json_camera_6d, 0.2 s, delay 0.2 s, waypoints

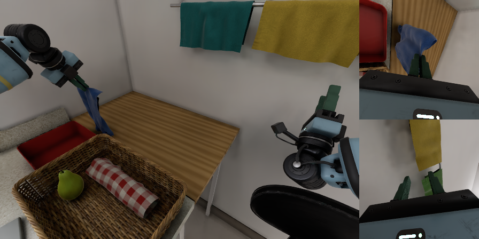R 386 -61 413, 44 -88 18, -35 -36 -86, 45. L -365 -125 607, 17 43 89, 50 -81 30, 4. Base. Head 10 35. Camera 1391, 0 -82 -57
{"right": {"position": [0.386, -0.061, 0.413], "rotation": [-0.824, -0.317, 0.469, -0.353, -0.360, -0.864], "gripper": 0.045}, "left": {"position": [-0.365, -0.125, 0.607], "rotation": [-0.849, -0.391, 0.355, 0.500, -0.813, 0.298], "gripper": 0.004}, "base": [0.000, 0.000, 0.000], "head": [0.173, 0.610]}

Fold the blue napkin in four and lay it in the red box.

{"right": {"position": [0.386, -0.063, 0.413], "rotation": [-0.824, -0.323, 0.465, -0.344, -0.367, -0.864], "gripper": 0.045}, "left": {"position": [-0.325, -0.163, 0.593], "rotation": [-0.847, -0.384, 0.367, 0.499, -0.813, 0.300], "gripper": 0.002}, "base": [0.000, 0.000, 0.000], "head": [0.172, 0.607]}
